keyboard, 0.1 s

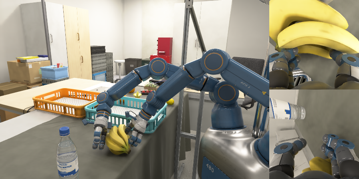R -160 449 753, -7 64 -76, -6 76 65, 35, tips 0 -30 116, 15 28 117, -14 28 117. L -23 462 836, -57 82 -7, -25 -9 97, 70, tips 0 47 116, 12 -46 117, -15 -45 117. Camera 516, 0 26 96, 100 0 0

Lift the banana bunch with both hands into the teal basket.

L> x1
